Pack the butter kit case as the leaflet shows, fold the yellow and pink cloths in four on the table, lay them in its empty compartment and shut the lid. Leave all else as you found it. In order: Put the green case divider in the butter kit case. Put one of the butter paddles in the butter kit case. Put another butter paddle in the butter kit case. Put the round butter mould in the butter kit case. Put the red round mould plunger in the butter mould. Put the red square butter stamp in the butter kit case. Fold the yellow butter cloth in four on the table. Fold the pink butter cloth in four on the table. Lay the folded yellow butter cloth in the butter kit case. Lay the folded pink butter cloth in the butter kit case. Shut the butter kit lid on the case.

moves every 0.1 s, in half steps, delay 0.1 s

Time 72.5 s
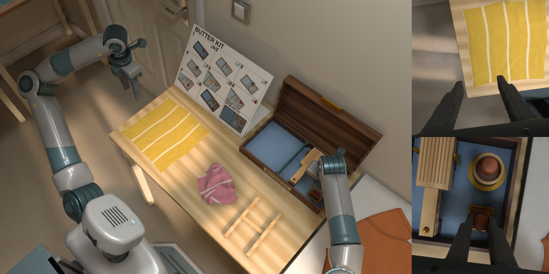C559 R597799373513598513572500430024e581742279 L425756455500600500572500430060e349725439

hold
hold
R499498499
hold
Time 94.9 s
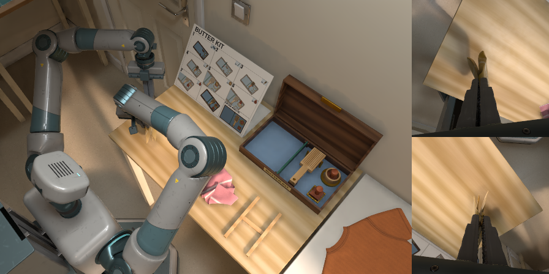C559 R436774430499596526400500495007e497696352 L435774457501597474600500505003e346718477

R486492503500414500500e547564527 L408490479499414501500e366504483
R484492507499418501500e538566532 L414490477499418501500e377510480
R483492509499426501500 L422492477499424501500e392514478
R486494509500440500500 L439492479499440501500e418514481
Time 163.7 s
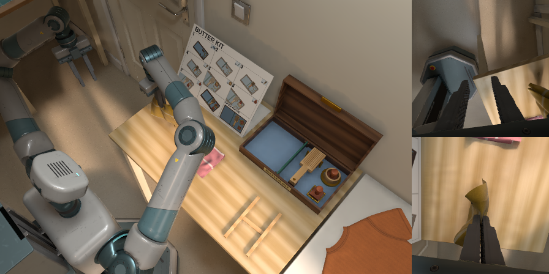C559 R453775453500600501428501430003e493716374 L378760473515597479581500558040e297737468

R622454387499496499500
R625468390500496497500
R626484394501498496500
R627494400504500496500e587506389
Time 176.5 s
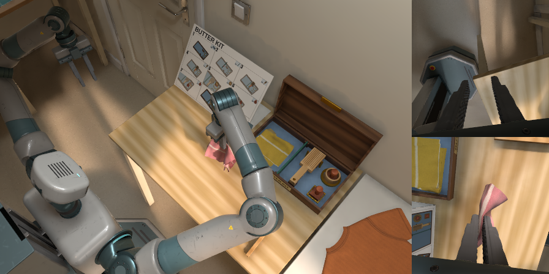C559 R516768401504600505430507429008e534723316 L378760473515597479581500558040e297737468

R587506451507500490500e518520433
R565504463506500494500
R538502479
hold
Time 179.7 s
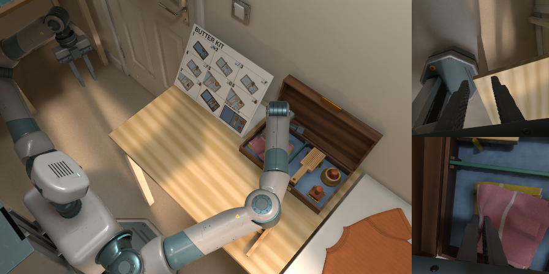C559 R567802431518597518432526431008e536745335 L378761473515597479581500558040e296737468

R500498497500500500540
R500498497500500500538
hold
R499492496
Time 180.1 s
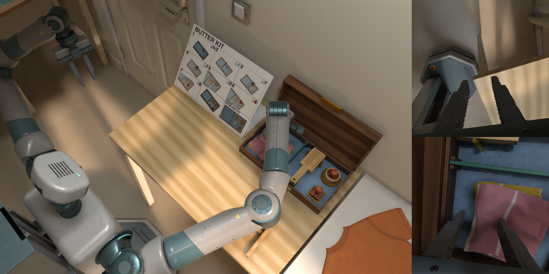C559 R567802431518597518432526431061e536745335 L378761473515597479581500558040e296737468

R496474493
R490448487500498500500
R484412479499492499500
R477386469496478499500
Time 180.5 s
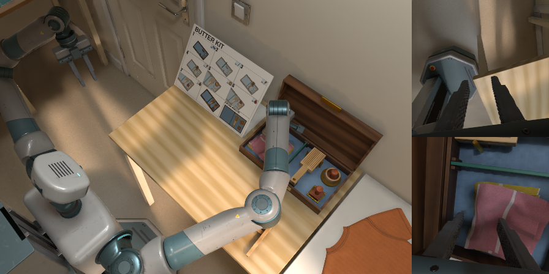C559 R567798430518597518432526431061e536742334 L378761473515597479581500558040e296737468

R477380461491456497500
R478394453486434494500
R485416452482422493500
R490434453482416493500
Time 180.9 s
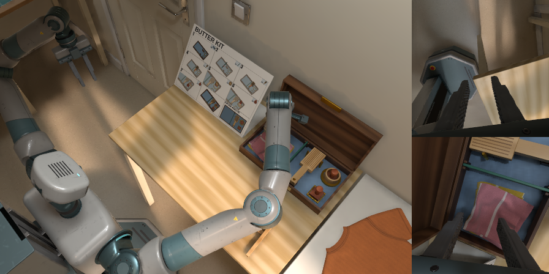C559 R563779424516597518454523414061e535734330 L378761473515597479581500558040e296737468

R493444456482416493500
R494450458482414493500e491474492
R495452456480414492500
R495452456480414492500
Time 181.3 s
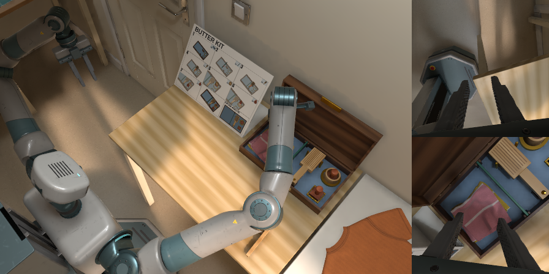C559 R562770417512598514501514401061e534729328 L378761473515597479581500558040e297737468

R494456458482420493500
R495460462484428493500
R497468469487442496500
R497476477490458496500
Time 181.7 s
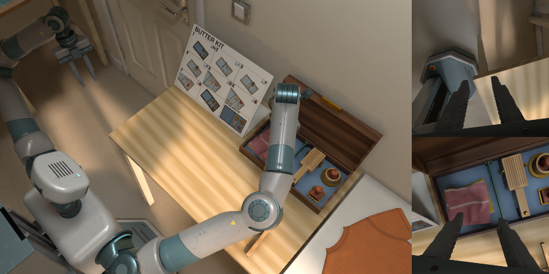C559 R561763410511599510545504411061e533726327 L378761473515597479581500558040e297737468

R497486486494476497500
hold
hold
R500498497
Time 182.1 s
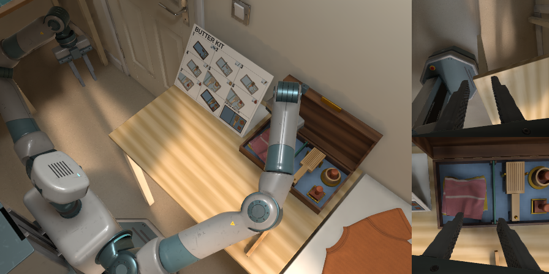C559 R561761408511599508558500418061e532725326 L378761473515597479581500558040e297737468

hold
R500498497500500500540
R511492503503498497500
R527482510508496491500
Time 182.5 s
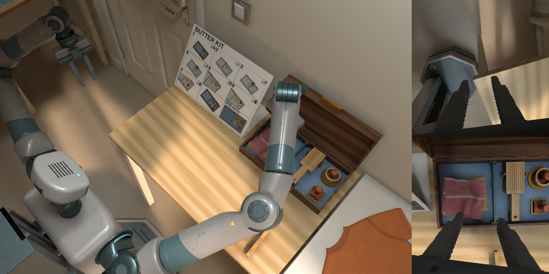C559 R561760408511599508558500418087e532725326 L378761473515597479581500558040e297737468

R554464522514494483500
R581448532522490474500
R604432543528488466500
R621422549532486462500
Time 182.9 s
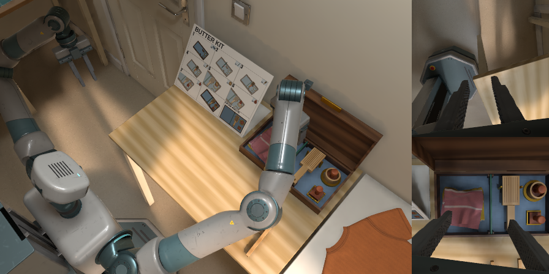C559 R570755413520596517561501421101e531724327 L378761473515597479581500558040e297737468

R629416554535484459500
R631414556535484459500
R619436553531486463500
R601470552524490470500
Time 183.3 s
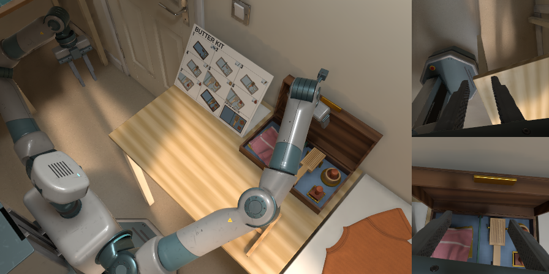C559 R591742422537585537569502427101e530722331 L378761473515597479581500558040e296737468

R577504542515494479500
R551526534
R530524521
hold
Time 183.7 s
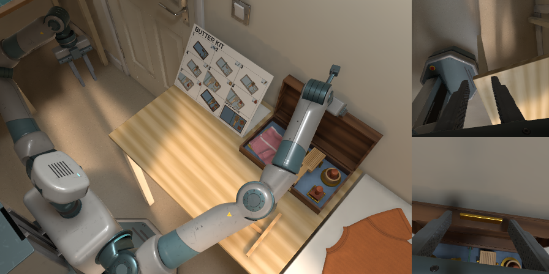C559 R603742430544577545571500430101e529726336 L378761473515597479581500558040e296737468

hold
hold
hold
R500500497500500500460
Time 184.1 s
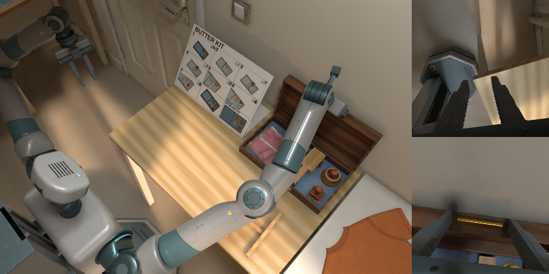C559 R604743431545577546571500430101e530727336 L378761473515597479581500558040e296737468

R500500497500500500460
R499500496500500500460
R499500496500500500490
R499500496500500500490
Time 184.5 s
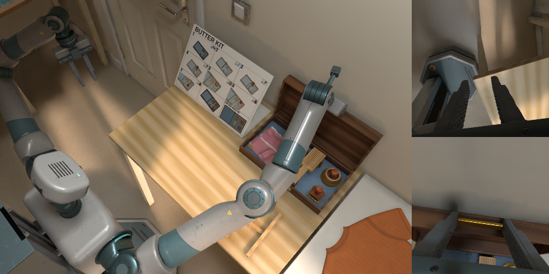C559 R604743431545577546571500430080e530727336 L378761473515597479581500558040e296737468

R499500496500500500490
hold
hold
R500500497
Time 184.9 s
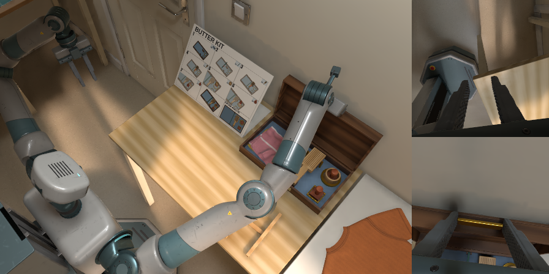C559 R604743431545577546571500430080e530727336 L378761473515597479581500558040e296737468

hold
hold
R499500496
R493498490
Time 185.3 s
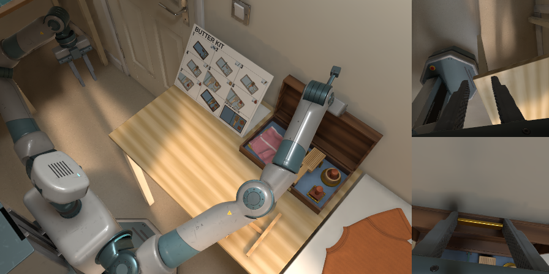C559 R604743431545577546571500430080e530727336 L378761473515597479581500558040e297737468

R484498482501500499500
R471498469503500497500
R459498456
R446502444503500497500
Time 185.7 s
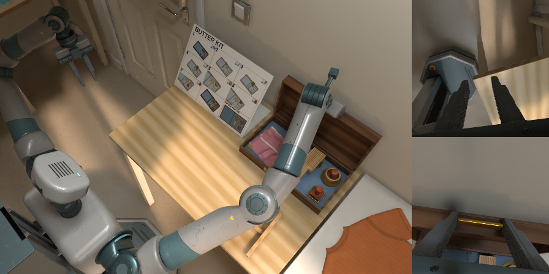C559 R602743428547575547571500430080e533727326 L378761473515597479581500558040e297737468

R436508434503500497500e525506392
R427516426504498496500
R422526420504498496500
R417538416504498496500
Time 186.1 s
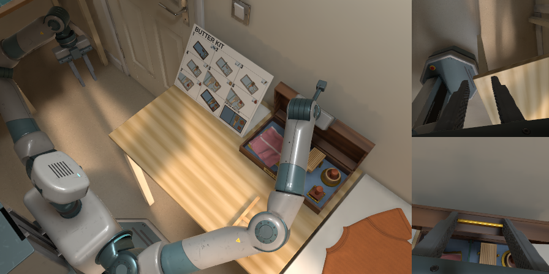C559 R591744418549572549571500429080e538729306 L378760473515597479581500558040e296737468

R416550414504498496500
R417564416504498496500
R422574420504498496500
R427584426506500494500
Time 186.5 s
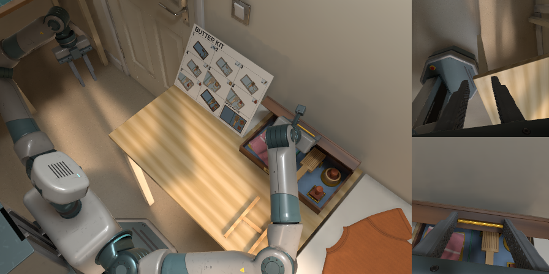C559 R577752404552568552571500430080e540736286 L378760473515597479581500558040e297737468

R434592433506500494500
R440602441506500494500e497552424
R447606448506500494500
R456608456504500496500
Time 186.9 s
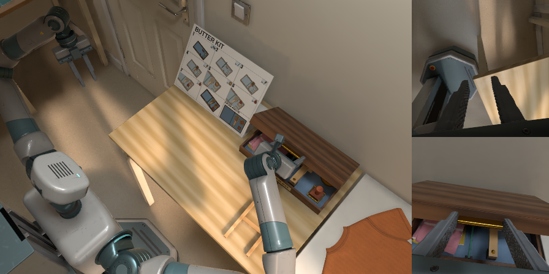C559 R566768392554563555571500430080e540745272 L378760473515597479581500558040e297737468

R464604465504500496500
R474592475504500496500
R481580482504500496500
R487560487
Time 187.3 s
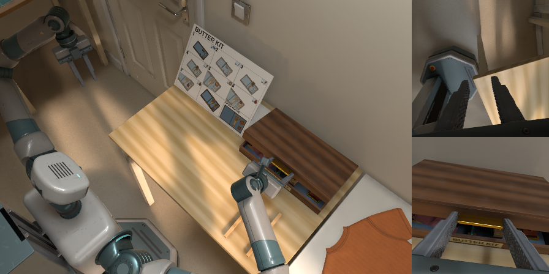C559 R561785387556560557571500430080e539754265 L379760473515597479581500558040e297737468

R491546492501500499500
R494532494
R496524496500500500500
R499516496500500500500
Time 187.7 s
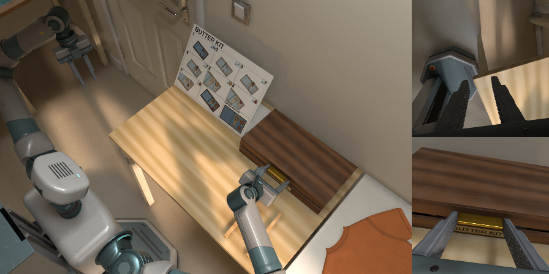C559 R560793386557558558571500430080e539758263 L379760473515597479581500558040e297737468

R499512496
R499508496
R497508497500500500500
R497506497
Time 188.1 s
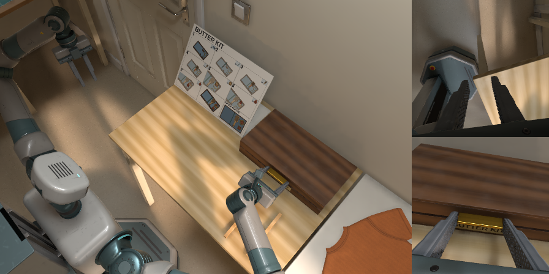C559 R560795385557558558571500430080e539759263 L378761473515597479581500558040e297737468

R499506499
R499504499
R499504499
hold
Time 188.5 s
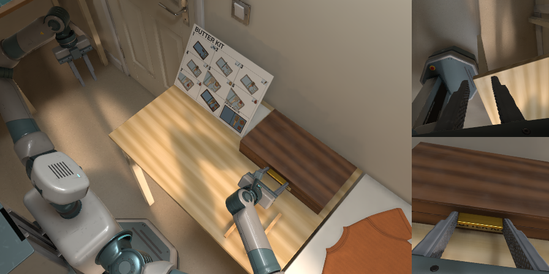C559 R559796385557557558571500430080e539759263 L378760473515597479581500558040e297737468

hold
R500502497500500500520
hold
hold
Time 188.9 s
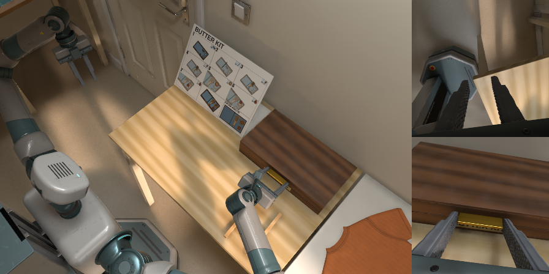C559 R559797385557557558571500430099e539760263 L378761473515597479581500558040e297737468

hold
R496496496
R484484485499500501500e496486493
R472466472496500504500
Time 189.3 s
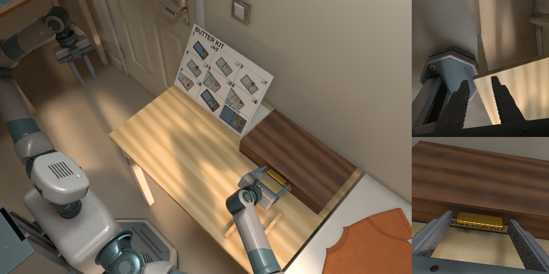C559 R559797385557557558571500430100e539759262 L378760473515597479581500558040e297737468

R460438458486500514500
R453416451473500527500
R452396449462500538500
R447384451452500548500
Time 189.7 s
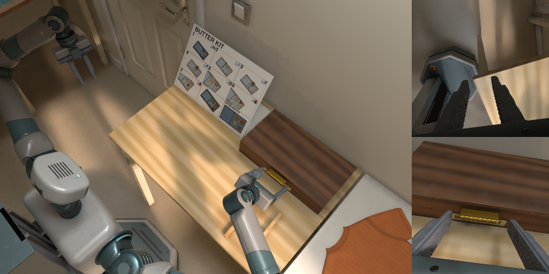C559 R553787378552567553571500430100e537751262 L378760472515597479581500558040e297737468

R452392458454500547500
R459410465461500540500e498418562
R472442478475498526500e496444541
Re497470523
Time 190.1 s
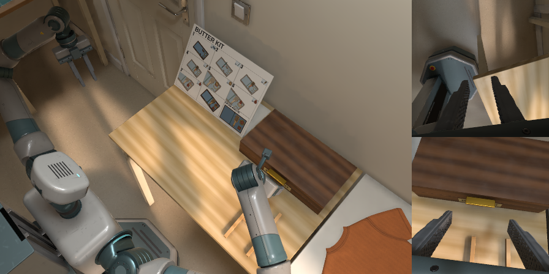C559 R546770372533588534571501429100e537737270 L378761473515597479581500558040e297737468

R494488494
hold
hold
hold
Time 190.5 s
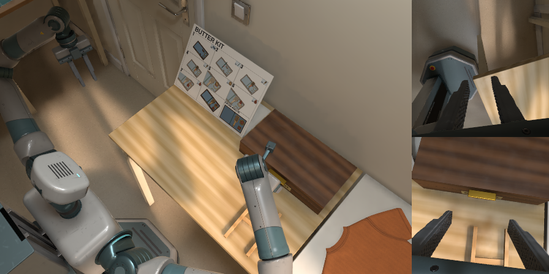C559 R545768371529591531571501430100e537736271 L379760473515597479581500558040e297737468

hold
hold
hold
hold
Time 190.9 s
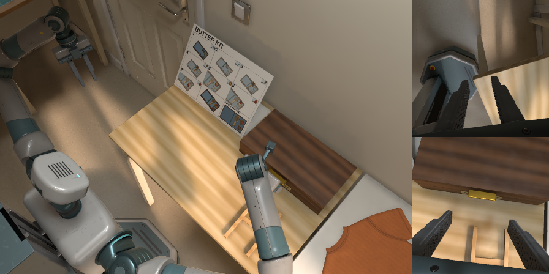C559 R545768371529591530571501430100e537736271 L378760473515597479581500558040e297737468

hold
hold
hold
hold
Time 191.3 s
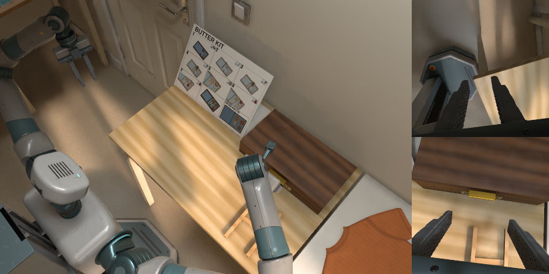C559 R545768371529591530571500430100e537736271 L378760473515597479581500558040e297737468

hold
hold
hold
hold
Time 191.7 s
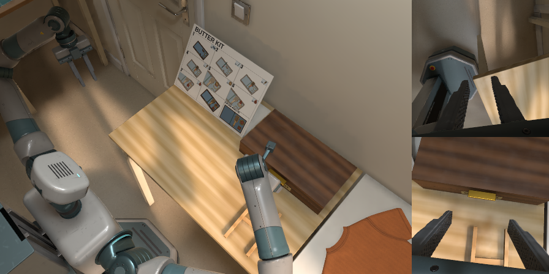C559 R545768371529591530571501430100e537736271 L378760473515597479581500558040e297737468

hold
hold
hold
hold
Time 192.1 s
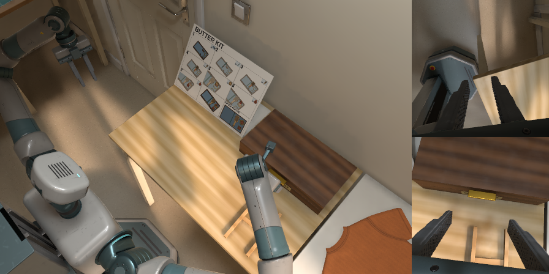C559 R545768371529591530571501430100e537736271 L378760473515597479581500558040e297737468

done
